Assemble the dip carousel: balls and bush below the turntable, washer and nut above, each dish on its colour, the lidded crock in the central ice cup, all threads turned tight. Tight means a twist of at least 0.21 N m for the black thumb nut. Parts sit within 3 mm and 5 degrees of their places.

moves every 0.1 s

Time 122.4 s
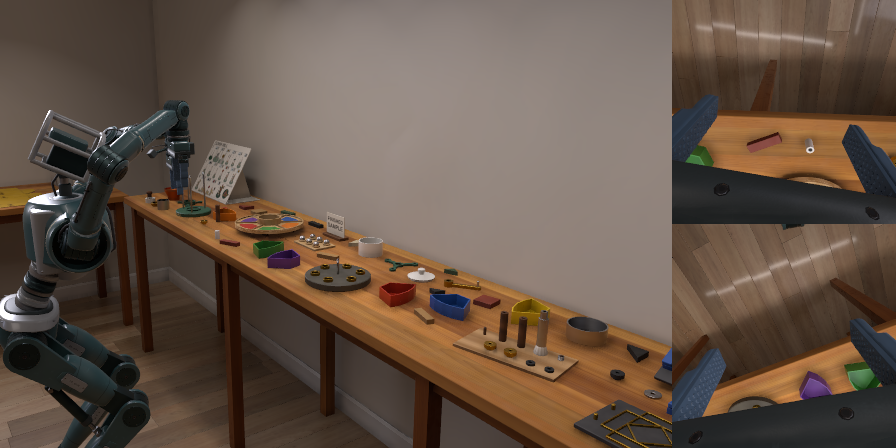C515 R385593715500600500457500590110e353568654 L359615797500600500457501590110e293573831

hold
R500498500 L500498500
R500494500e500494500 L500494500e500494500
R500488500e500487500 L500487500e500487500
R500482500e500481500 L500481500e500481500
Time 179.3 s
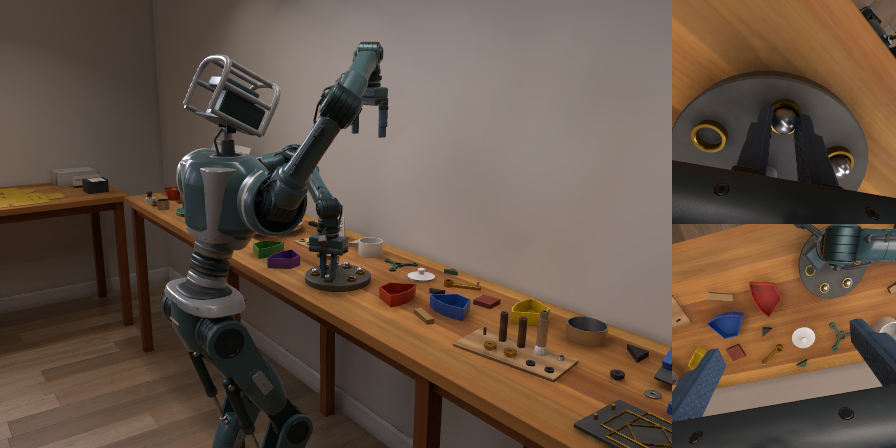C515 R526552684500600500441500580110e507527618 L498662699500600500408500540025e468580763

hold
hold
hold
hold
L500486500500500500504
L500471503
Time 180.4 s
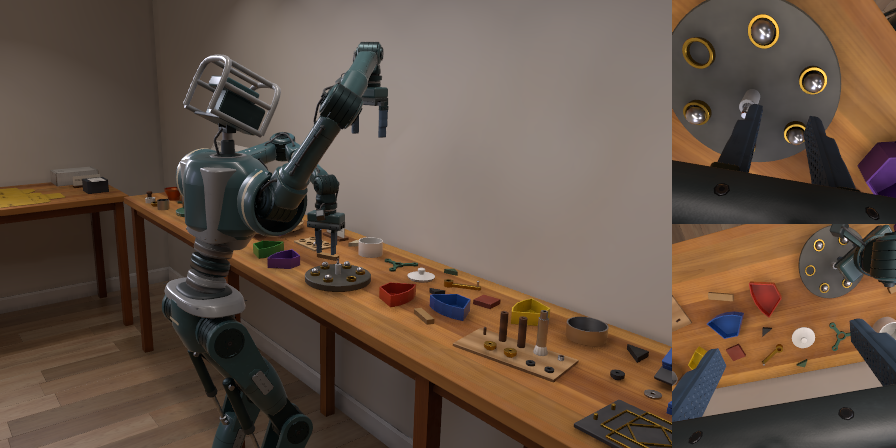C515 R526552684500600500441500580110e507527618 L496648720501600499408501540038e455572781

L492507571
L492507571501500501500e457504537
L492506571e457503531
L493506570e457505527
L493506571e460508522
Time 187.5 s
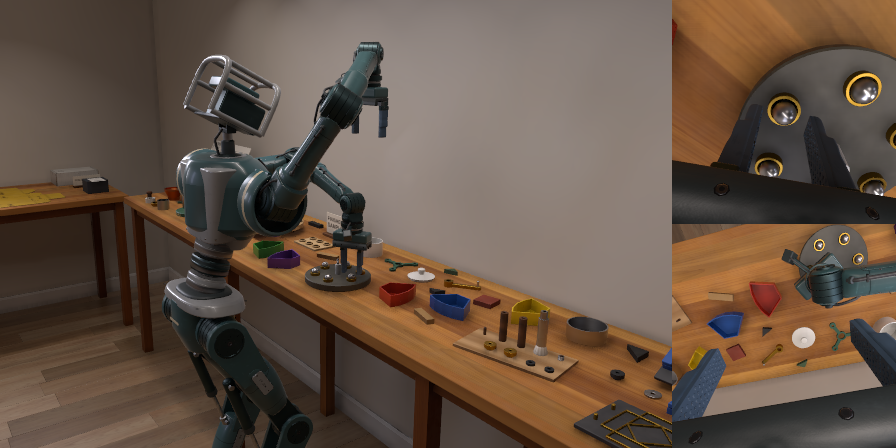C515 R526552684500600500441500580110e507527618 L516658701500600500408500540038e470580758

L487465529500503500540e484475529
L480478545500504500540e476483543
L474492557500505501540e468491552
L471500562500505501540e463495552
L471501563500505500500e458496549
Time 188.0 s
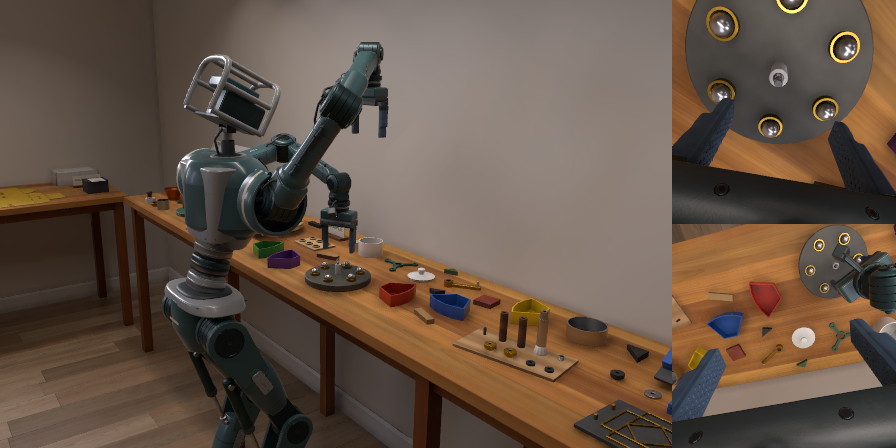C515 R526552684500600500441500580110e507527618 L504647726500600500411500546088e455572780

L472500562500506500500e454498545
L472500562500506501500e451500541
L471501563500505501500e448501536
L471501563500505501500
L471501563500506501500
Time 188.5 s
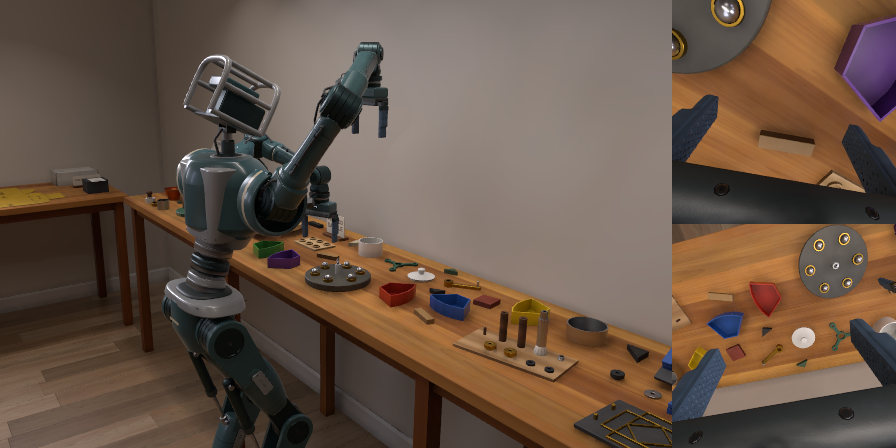C515 R526552684500600500441500580110e507527618 L488647759500600499417501555110e428572800

L472500562501506500500
L472501562501505500500e447505515
L472501562500505501500e451505510
L472500563500505501500e452508507
L472500562500506500500e456510504
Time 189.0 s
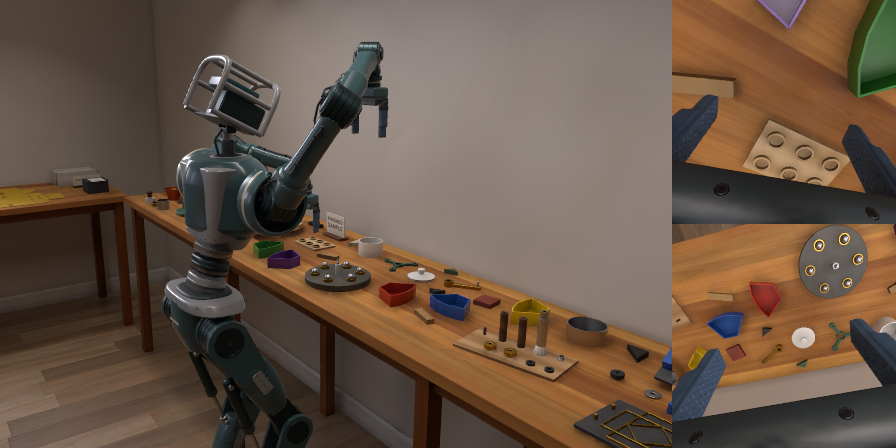C515 R526552684500600500441500580110e507527618 L472647792500600499422501563110e399577807

L472500562501506500500e462509501
L472500563501506501500e469507499
L472500562501505501500e475506498
L472501562500505500500e480505498
L472501563500506500500
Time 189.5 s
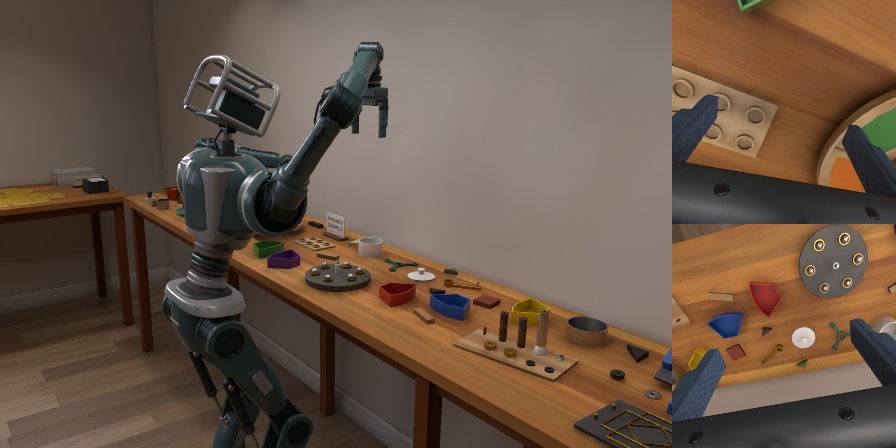C515 R526552684500600500441500580110e507527618 L456647825500600499429501571110e383581806

L472500562500506500500
L472500562501506500500
L473500562501506500500
L474501560501505501500e516499502
L477500555501505501500
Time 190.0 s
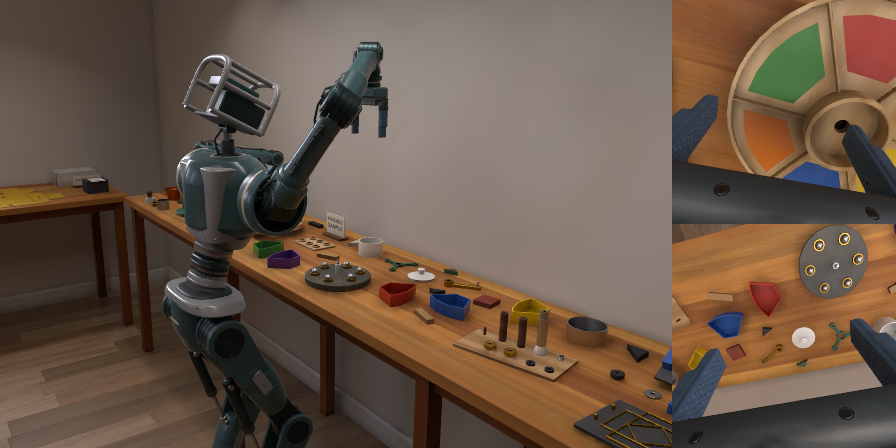C515 R526552684500600500441500580110e507527618 L439648857500600499437501577110e384583807

L482499545501504500500
L487500532500503500500
L494500517
L499500506501501500500
hold
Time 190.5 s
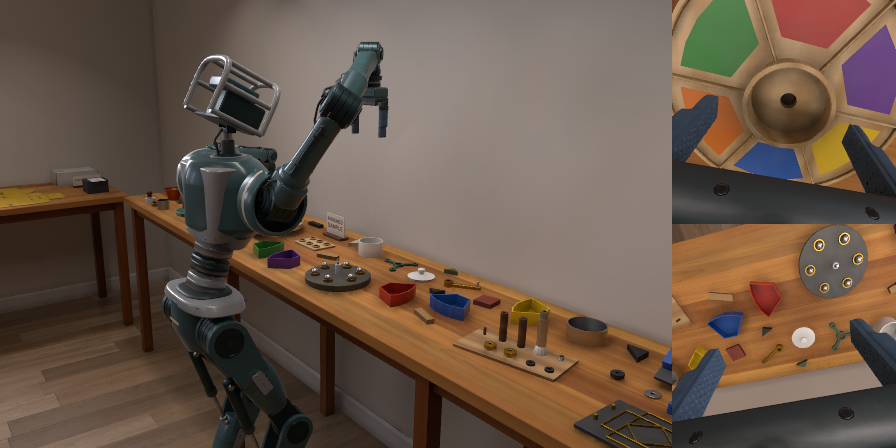C515 R526552684500600500441500580110e507527618 L433647871500600499441501580110e393584808

L501500500
hold
hold
L501508504
L501517507
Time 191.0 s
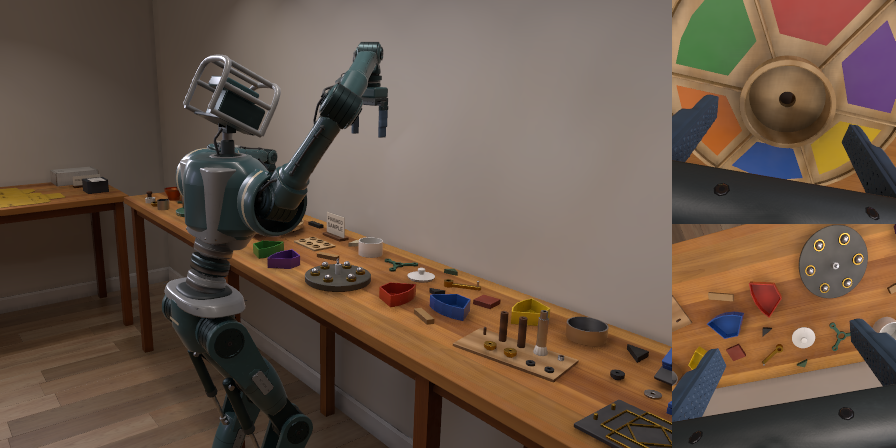C515 R526552684500600500441500580110e507527618 L433650872500600500440500580110e394585808

L501522505
L500521502
L500519501
L500517500
L501510500
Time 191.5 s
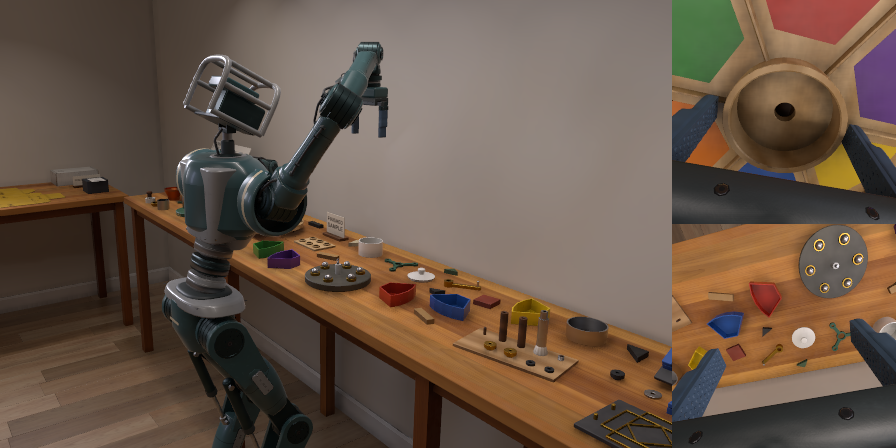C515 R526552684500600500441500580110e507527618 L433660873500600500441500580110e398590808

L500503500
L500500500
hold
L499500500500500500460
L499500500500500500460
L500500500500500500460
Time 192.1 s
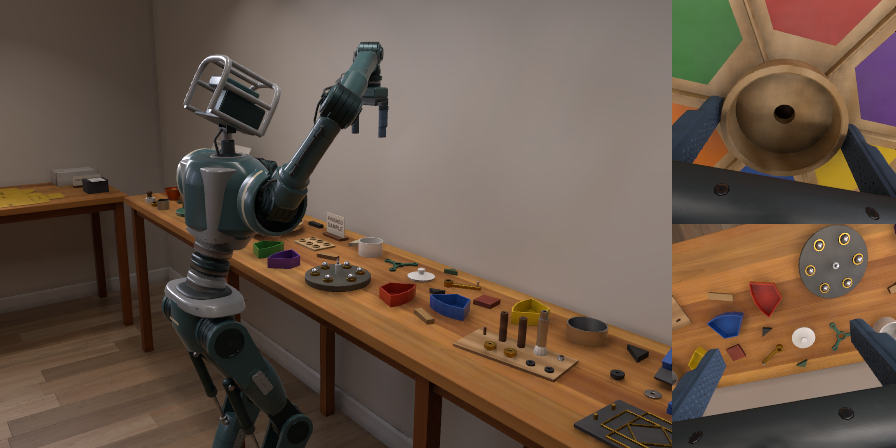C515 R526552684500600500441500580110e507527618 L433660873500600500441500580098e398591808

L500500500500500500460
L501498500500500500490
L501487500500500500490
L501473499500500500490
L502458494e487478498
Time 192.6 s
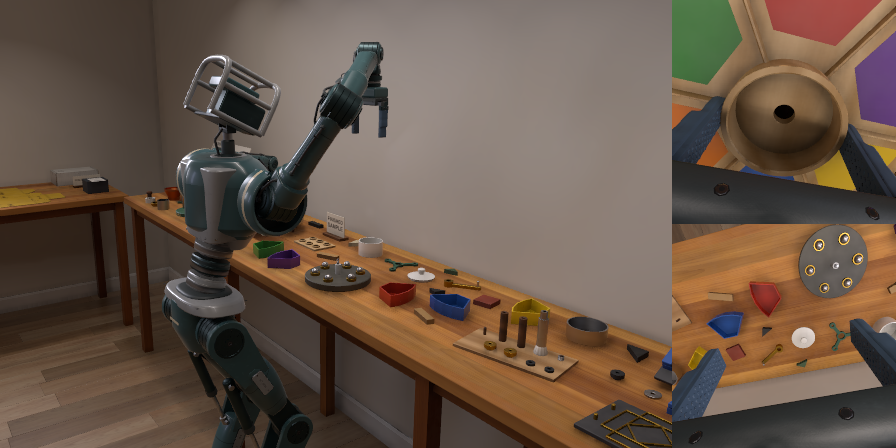C515 R526552685500600500441500580110e507527618 L433655873500600500441500580098e397588808

L505449487500501500500e484473498
L510449477500502500500
L515456466500503500500
L519468454500504500500
L522480445500505500500
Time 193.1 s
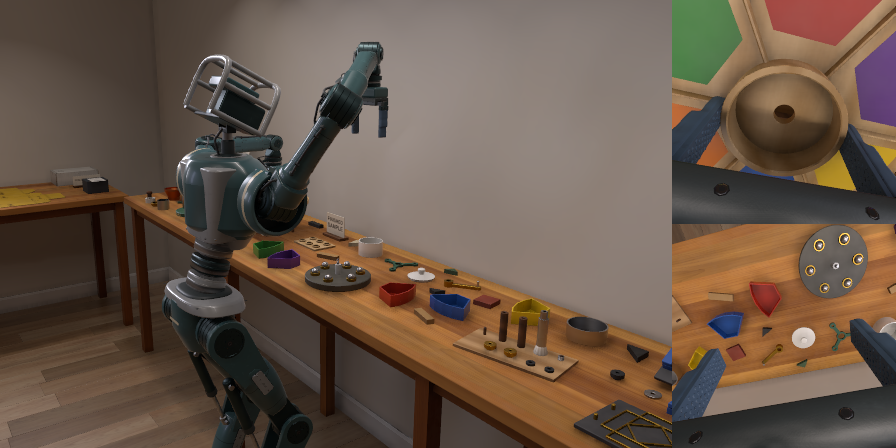C515 R526552685500600500441500580110e507527618 L441632856499600500445499583098e385578807

L525492439500506500500
L527499437499507500500e492497498
L527502436499507500500e498496499
L527502435499506500500e504496500
L527503435499506499500e511495501
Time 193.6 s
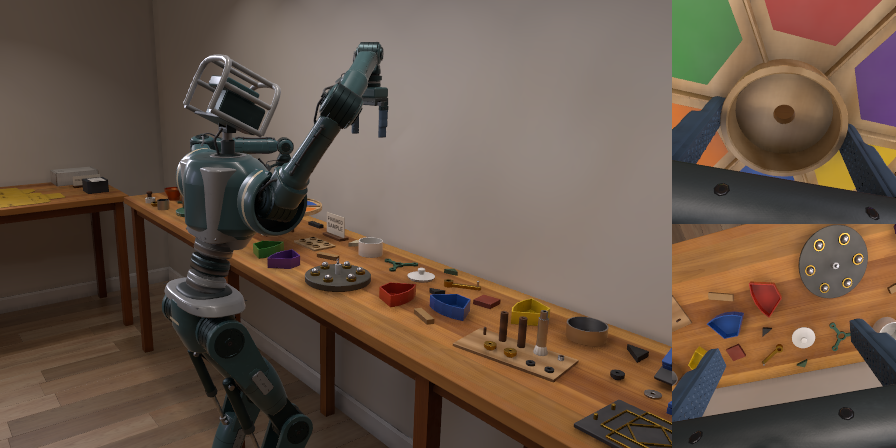C515 R526552684500600500441500580110e507527618 L455632823499600501454499589098e382577806

L527503436499506500500e516492501
L527503436499506500500
L527503435500507500500
L527503435500507500500
L527503435499506500500e542488497
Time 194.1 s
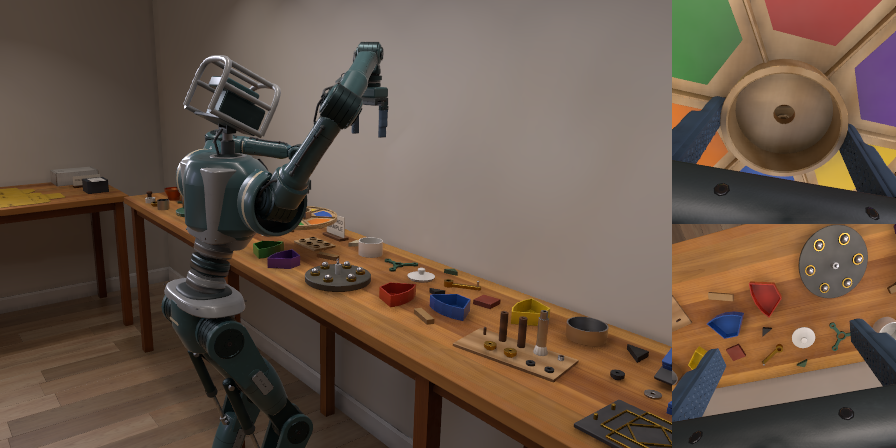C515 R526552684500600500441500580110e507527618 L470634790499600501464499593098e395573806

L527503435499506500500e547487494
L527503435499507500500e551488490
L527503435499507499500e553491486
L527503435499506499500e556492480
L527503436499506500500e557494475
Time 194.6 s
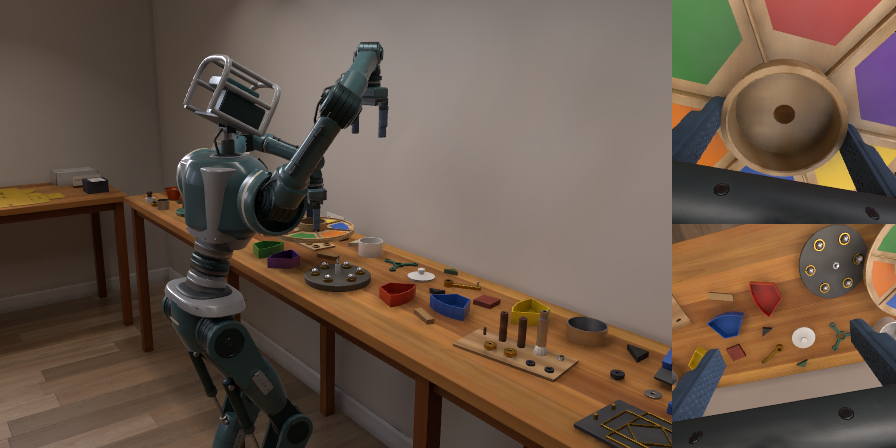C515 R526552684500600500441500580110e507527618 L485636757500600501475499597098e422567801

L528503435499506500500e557497470
L527503436500506500500e555498464
L527503436500506500500e552499460
L526504438499506499500e547502457
L524506443499506499500e540505458
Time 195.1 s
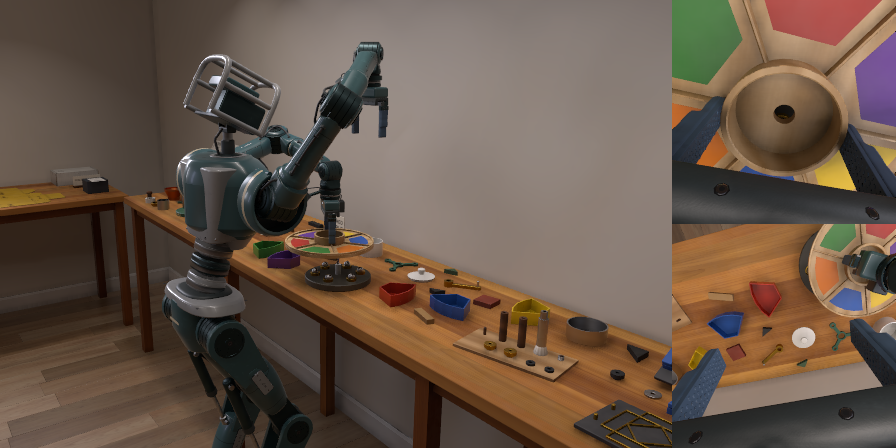C515 R526552684500600500441500580110e507527618 L500639724500600501485499599098e451566782

L516512459
L510516477499502500500
L505512491
hold
hold
hold
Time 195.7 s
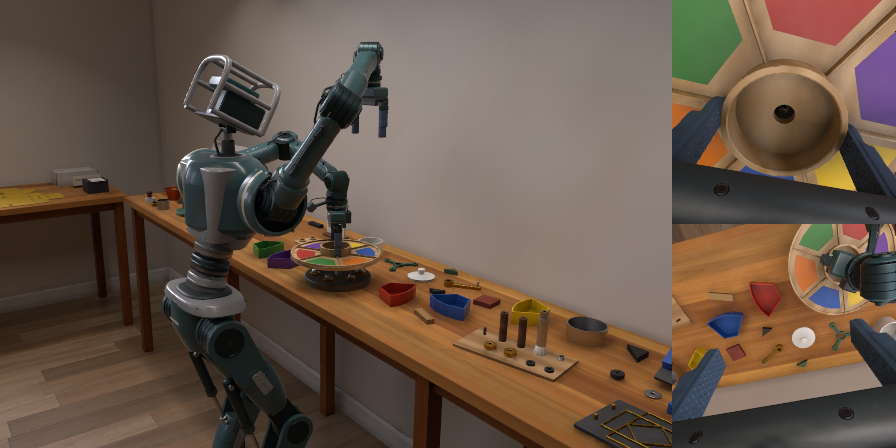C515 R526552684500600500441500580110e507527618 L504644715500600500488500599098e460570774

L503505500
L506511501
L505514500
L502511500
L500506500
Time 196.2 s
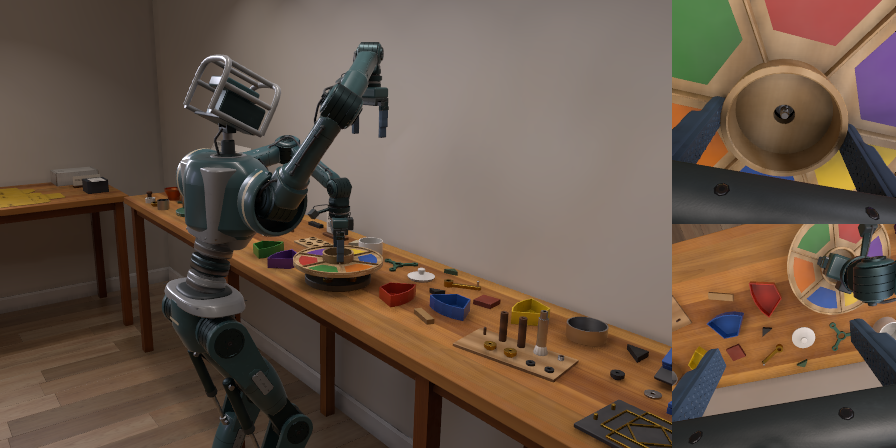C515 R526552684500600500441500580110e507527618 L505650716500600500488500599098e461573773

hold
hold
hold
L500499500499500501500
hold
L500502500
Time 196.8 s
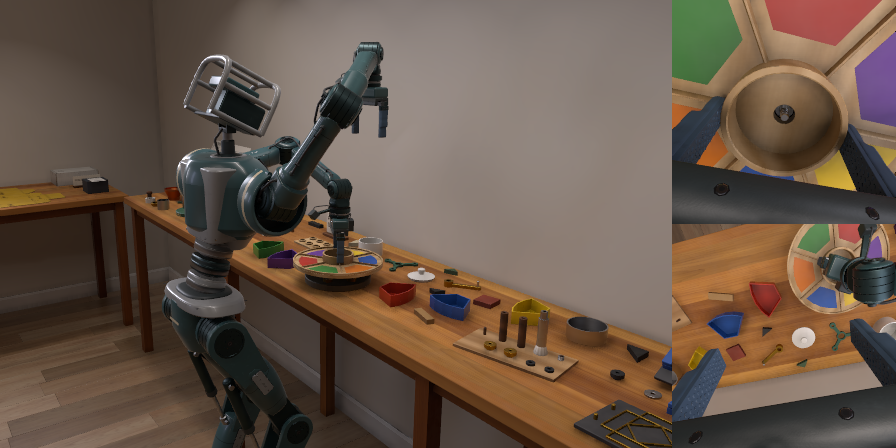C515 R526552684500600500441500580110e507527618 L505651716499600499488501599098e461574773

L500503500
L500502500
hold
L500499500
hold
L500499500
L500502500
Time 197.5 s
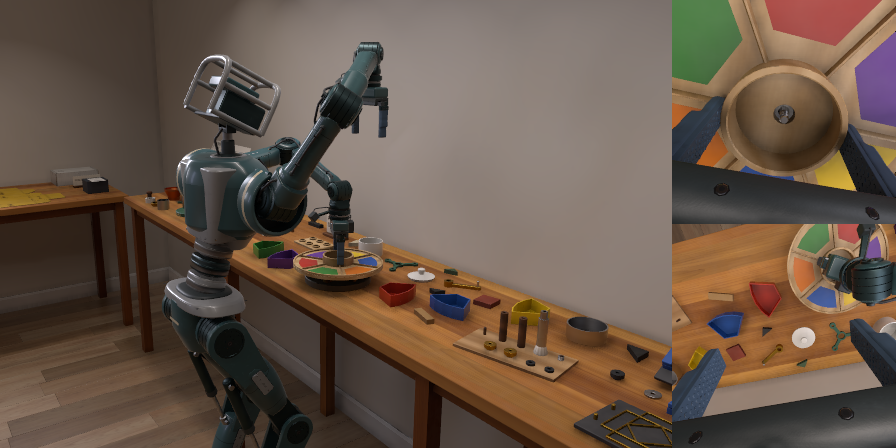C515 R526552684500600500441500580110e507527618 L506652716499600499488501599098e462575773

L500506500
hold
L500502499500500500512
hold
hold
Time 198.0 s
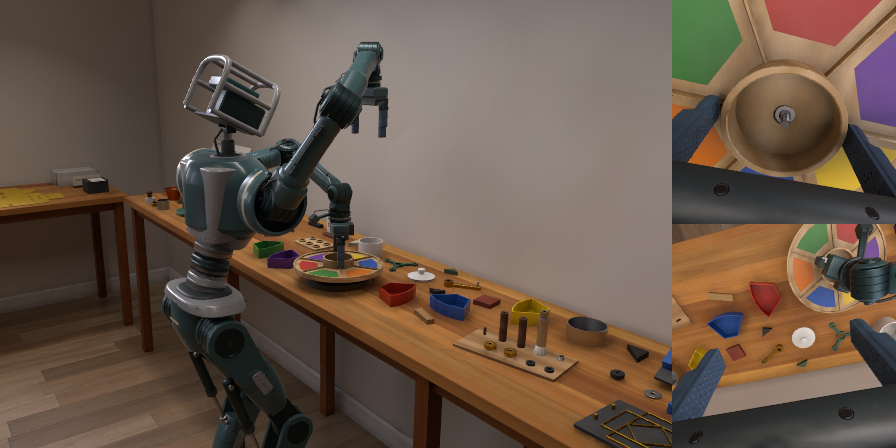C515 R526552684500600500441500580110e507527618 L506654716499600499488501599107e462576773

hold
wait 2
L499487500500500500491e498490500
L500476500e496483500
L500477500500500499500e496486501
L500486501501500499500
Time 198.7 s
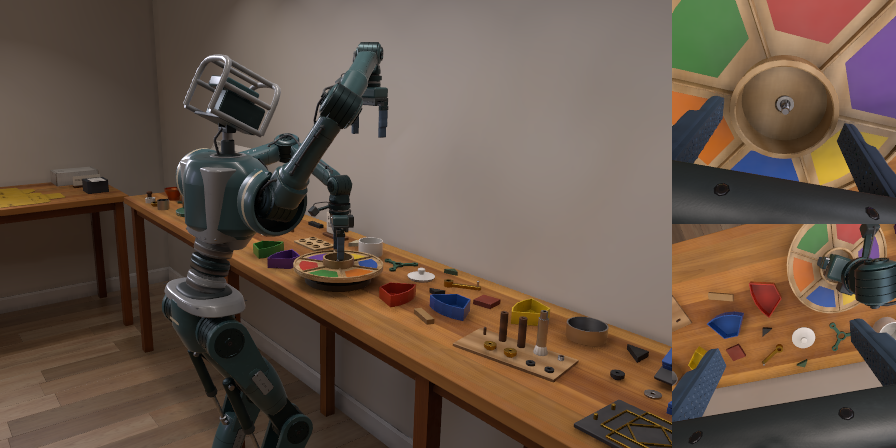C515 R526552684500600500441500580110e507527618 L506648715499600499488501599101e461571773

hold
hold
hold
L500500500
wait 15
R501500500
R504501501501501500500
R510502501502502500500e508506500
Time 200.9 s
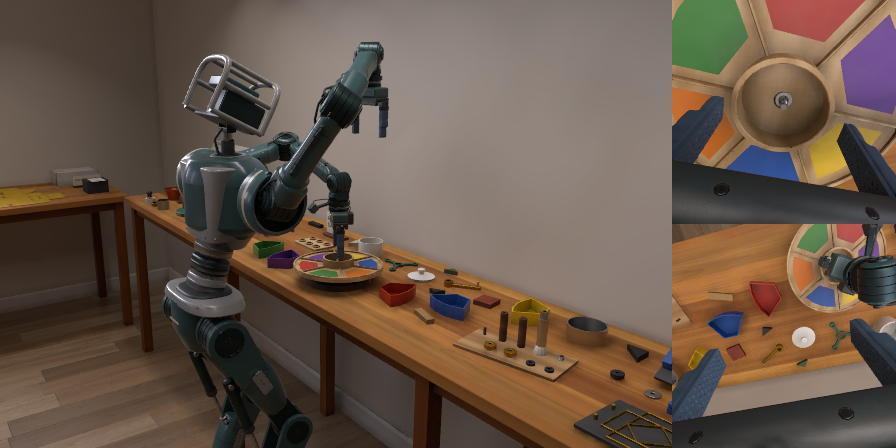C515 R527552685500600500441500581110e507527618 L505645716500600500488500599101e460570773

R518504502504503501500e514510500
R526506502505505501500e518514499
R533508501506507501500e522518499
R540511499507509501500e525523497
R547516496508512502500e526528496
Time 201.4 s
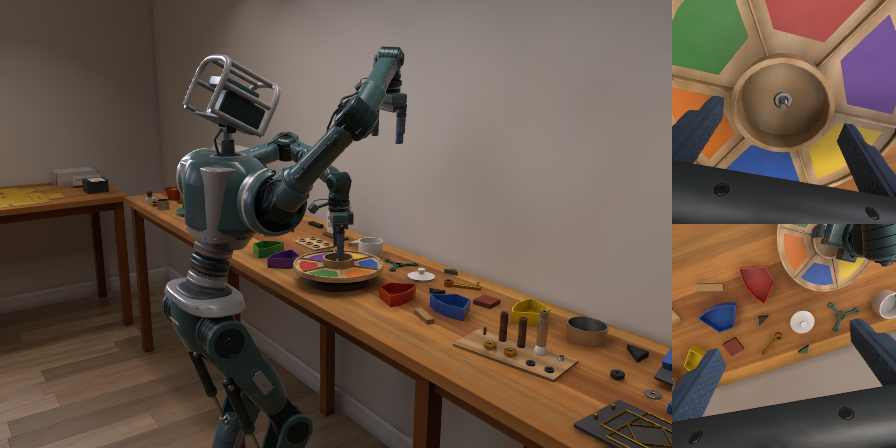C515 R541556686498599510450491586110e517535618 L505645716500600500488500599101e460571773

R553521492509515502500e527532494
R558527485508518503500e526536492
R562533477507521503500e524538490
R563541468506524504500e520541487
R562547458505526504500e516543484
